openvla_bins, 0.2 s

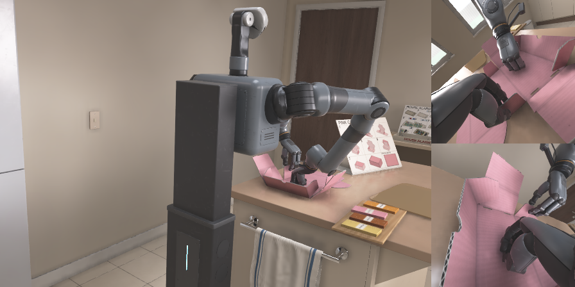R 364 211 1733, -7 97 23, -24 -23 94, 0, tips 14 50 101, 24 42 102, 6 43 72, -13 41 66. L 358 115 1886, -6 97 21, -67 -20 72, 9, tips 17 -32 123, 25 -59 125, 6 -57 124, -13 -40 67. Base. Camera 557, 5 -98 -22

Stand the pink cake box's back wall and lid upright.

128 128 128 128 128 128 0 128 128 128 128 128 128 128 128 128 128 128 128 128 128 128 128 128 128 6 128 127 128 128 130 128 128 131 128 128 128 128 128 128 128
